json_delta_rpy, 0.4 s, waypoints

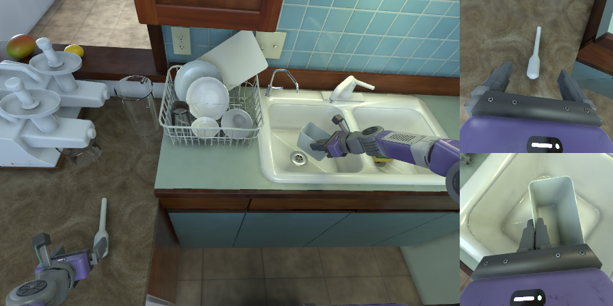R 661 -80 1018, 48 39 -79, 71 -70 9, 7. L 297 651 1023, 62 13 -78, 21 -98 0, 94. Camera 140 316 1721, 56 -8 -82, -3 -100 8

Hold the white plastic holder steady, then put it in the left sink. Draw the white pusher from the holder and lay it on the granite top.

{"right": {"position": {"x": 70.1, "y": -49.8, "z": -78.4}, "rotation": {"roll": 0.0, "pitch": -0.3, "yaw": -20.1}, "grip": 0.00}, "left": {"position": {"x": 0.1, "y": -0.1, "z": 0.0}, "rotation": {"roll": 0.0, "pitch": 0.0, "yaw": -0.1}}}
